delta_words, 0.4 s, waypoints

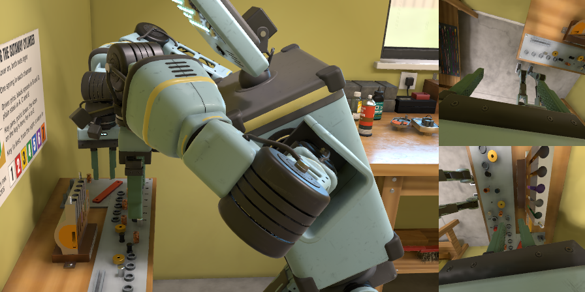R -253 457 1045, 0 100 0, -96 0 -27, 26. L -118 341 705, -1 100 0, -11 0 99, 110. Base. Camera 608, 2 34 94, 100 -4 0

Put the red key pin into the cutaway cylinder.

R right 58 down 81 away 89 tipaway 0 L right 0 B500500500
